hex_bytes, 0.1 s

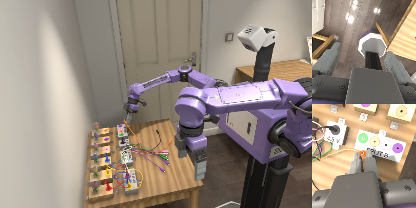R -227 773 1234, -35 89 -28, -62 1 78, 10. L 78 500 535, 0 100 0, -36 0 93, 94. Base. Camera 882, -3 47 88, 100 6 0

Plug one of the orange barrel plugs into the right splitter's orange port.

7D883A88B7EA830803FF1800800800800800800000800800800
